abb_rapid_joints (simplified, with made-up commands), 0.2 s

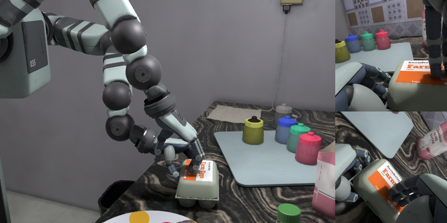R joints 135 -11 -19 115 -19 3 8, 490 -245 79, -20 2 -98, 97 -11 -20, 60, tips 12 3 104, 18 76 105, 3 76 105, -11 76 102. L joints 84 -24 61 67 55 58 41, 529 -193 22, 47 -53 -71, -85 -49 -19, 41, tips 12 -7 105, 17 -72 105, 3 -47 106, -10 -56 103. Torso joints 607. Camera 480 -899 390, -1 96 -29, 100 0 -1
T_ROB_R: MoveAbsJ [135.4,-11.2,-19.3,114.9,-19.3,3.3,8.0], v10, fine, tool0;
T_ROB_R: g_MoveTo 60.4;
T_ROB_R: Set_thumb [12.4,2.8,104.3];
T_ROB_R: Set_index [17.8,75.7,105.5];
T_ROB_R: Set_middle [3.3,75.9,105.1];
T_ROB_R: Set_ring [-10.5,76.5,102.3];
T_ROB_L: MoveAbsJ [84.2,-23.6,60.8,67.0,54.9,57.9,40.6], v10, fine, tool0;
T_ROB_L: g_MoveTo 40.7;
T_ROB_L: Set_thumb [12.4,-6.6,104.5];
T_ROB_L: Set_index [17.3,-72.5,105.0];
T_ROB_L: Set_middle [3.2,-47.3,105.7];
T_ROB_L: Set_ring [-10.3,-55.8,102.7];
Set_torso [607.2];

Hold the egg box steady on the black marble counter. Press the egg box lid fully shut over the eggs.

T_ROB_R: MoveAbsJ [136.7,-11.3,-19.4,115.1,-19.6,1.9,8.0], v40, fine, tool0;
T_ROB_R: g_MoveTo 67.0;
T_ROB_R: Set_thumb [12.4,-1.7,104.3];
T_ROB_R: Set_index [17.8,81.2,105.0];
T_ROB_R: Set_middle [3.3,81.4,105.1];
T_ROB_R: Set_ring [-10.5,81.0,102.3];
T_ROB_L: MoveAbsJ [84.1,-23.6,60.7,67.0,54.6,57.7,40.6], v10, fine, tool0;
T_ROB_L: g_MoveTo 25.9;
T_ROB_L: Set_thumb [12.9,-8.6,104.5];
T_ROB_L: Set_index [17.8,-72.0,105.0];
T_ROB_L: Set_middle [3.2,-45.8,105.2];
T_ROB_L: Set_ring [-10.9,-54.7,102.6];
